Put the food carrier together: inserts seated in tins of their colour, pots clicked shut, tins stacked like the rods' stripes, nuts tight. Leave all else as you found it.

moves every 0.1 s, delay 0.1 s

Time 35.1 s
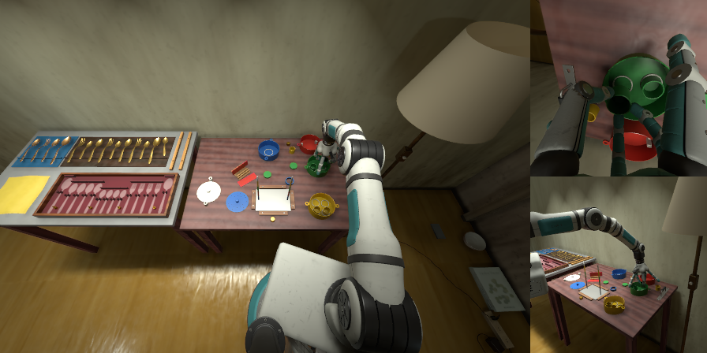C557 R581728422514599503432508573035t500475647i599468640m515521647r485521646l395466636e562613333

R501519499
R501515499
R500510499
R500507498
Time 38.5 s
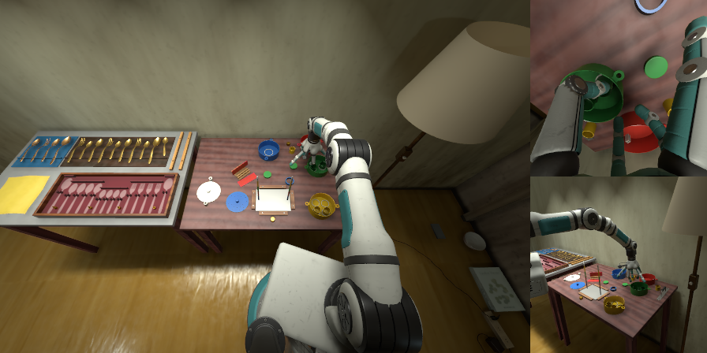C557 R555725423505600501502499600055t500465647i612463629m521529647r479529646l389464631e552611334

R462501501500533504500
R465506500500531503500
R476518499500521502500
R489527500501511502500
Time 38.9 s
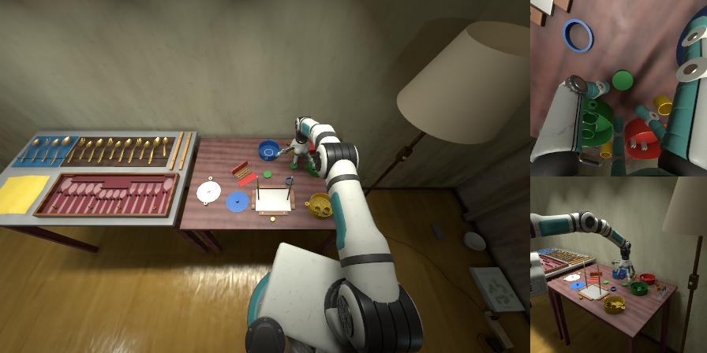C557 R541729424501600499544500590055t500465647i612463629m521529647r479529646l388463630e546618334

R497524499
R500514499
R500505499500500500500
hold
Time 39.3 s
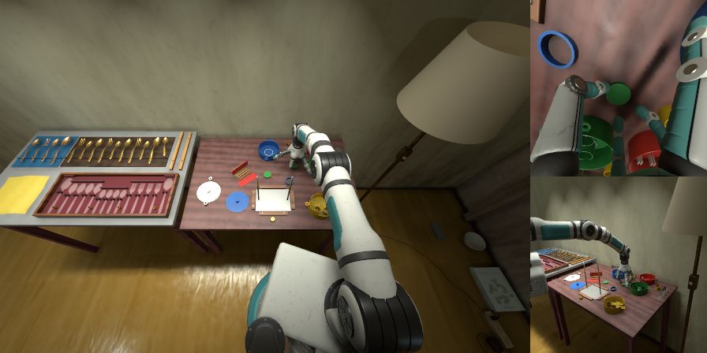C557 R539737424500600499548500588055t500465647i612463629m521529647r479529646l388463630e545626334

hold
hold
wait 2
R501504498
R501509498
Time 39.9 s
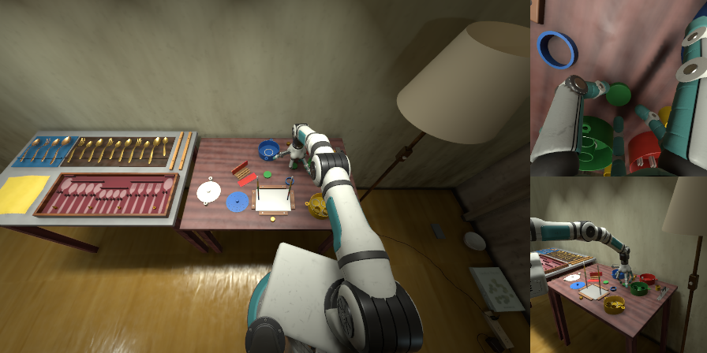C557 R539737424500600500548500588055t500465647i612463629m521529647r479529646l388463630e545627334

R501512498
R501509498501500500500
R500505498
R500500499
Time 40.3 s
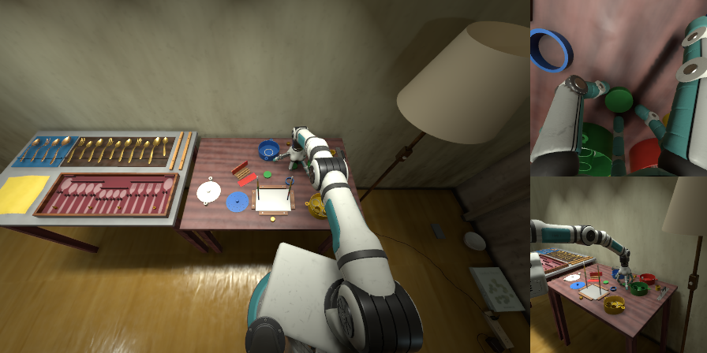C557 R540742424500600500548500588055t500465647i612463629m521529647r479529646l388463630e545631334

hold
hold
Rt500502500m499498500r501499500l499500499
R501499498t500505500m497496500r503497500
Rm497496500
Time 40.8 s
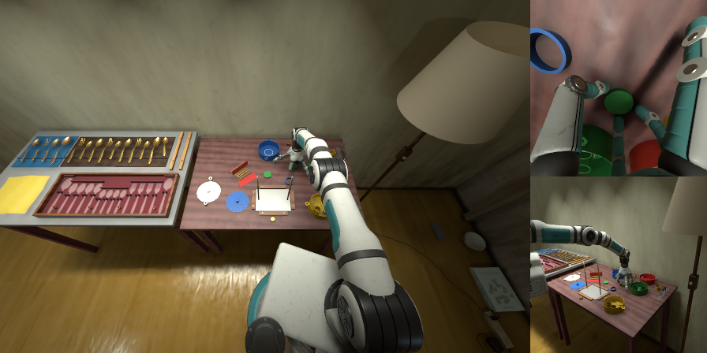C557 R539742424500600500548500588054t500466647i612463629m521528647r479528646l388464630e545631334

R500499499t500505500m497496500r502497500
R500499499t500505500m497496500r502497500
Rt500505500m497496500r502497500
Rt500499500m500499500r502497501
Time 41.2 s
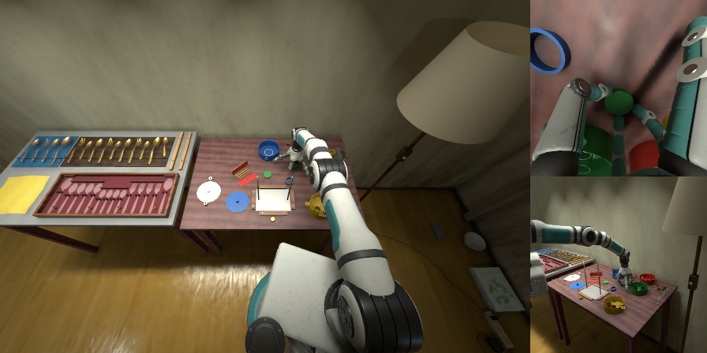C557 R539742424500600500548500588043t500471647i612463629m517524647r482525646l389464631e545632334

Rt500499499m500500499r501499500
Rt500505498i499500501m497496498r501498499l499500499
R501498498t500509497i496501504m496495498r502498498l502501502
R501493498i494502505l505501504
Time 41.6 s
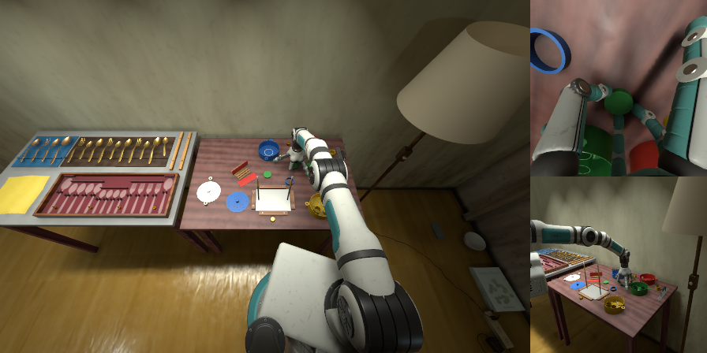C557 R539742424500600500548500588042t500472646i612464630m517524647r483524646l390465632e545631334

R501486498t500506498i494502505m497494498r502497498l505502504
R505475498i494502505r502496498l505501504
R511468496i494502505l506502504
R523464495500497500500i494502504l506502504
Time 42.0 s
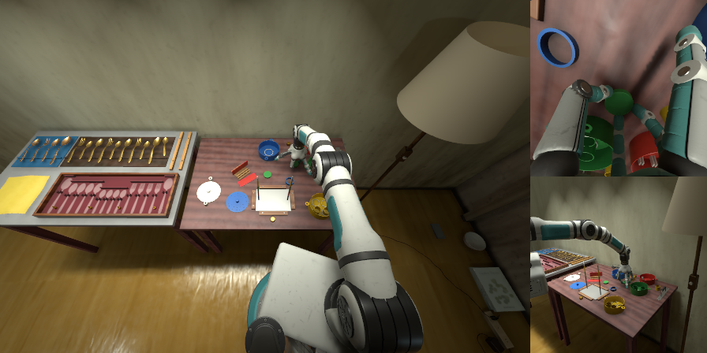C557 R542733423500600500548500588041t500473647i604466636m517524647r483524646l396466637e547619334

R533467493500493500500i494502504l504501502
R541478491500488500500i495502504l504501503
R544490490499484500500i494502504l505502503
R540500491499484500500i496501502
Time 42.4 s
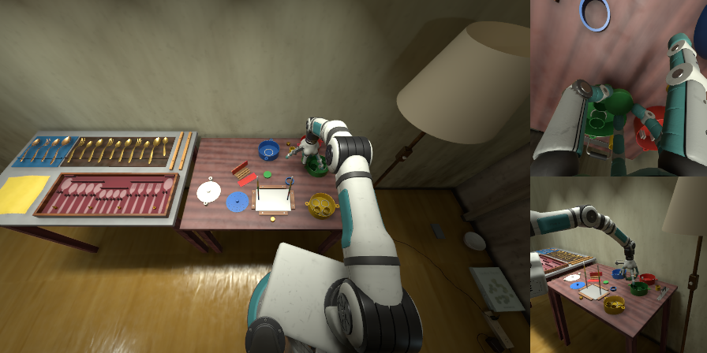C557 R559724421500600500532500595041t500472647i598468641m517524647r483524646l402468641e555607333

R531505493500486500500i500500499l502501501
R518508495500492500500i499500500l502500501
R507508497500497499500i498501501l502500501
R502505498
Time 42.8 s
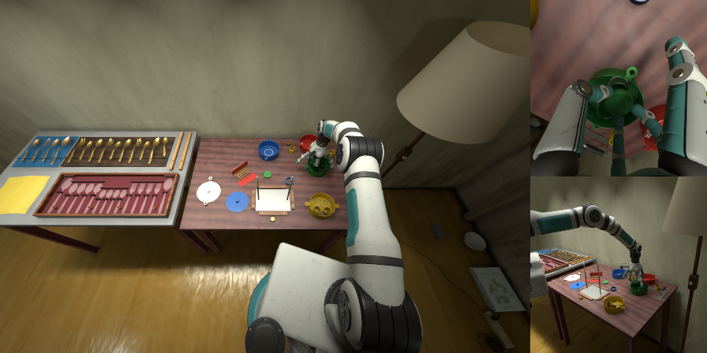C557 R567727419500600500518500598041t500472647i595469642m517524647r483524646l406469643e559608333

hold
R501499499
hold
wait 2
R500502499500500502500
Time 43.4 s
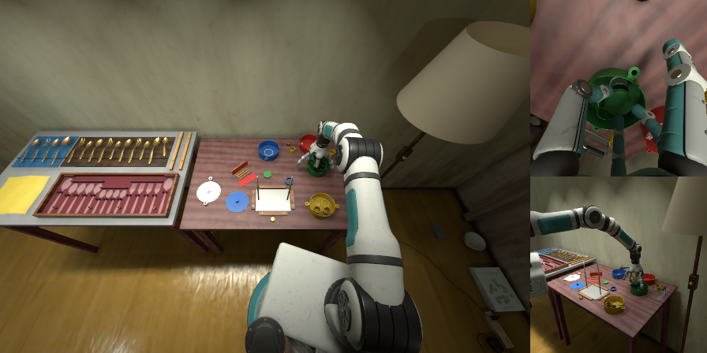C557 R568728419501600500518500598041t500472647i594470643m517524647r483524646l407469643e559609333

R501506499501500504500r503497499
R501511498
R500514499500500501500
R500512499
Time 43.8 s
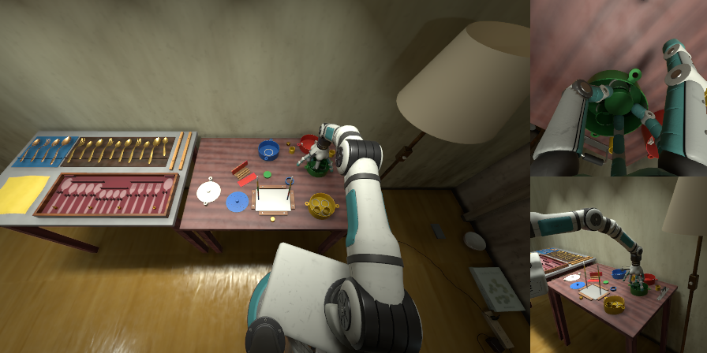C557 R567733419497600500518500598041t500472647i594470643m517524647r483524646l407469643e560613334

R500508498
hold
hold
hold
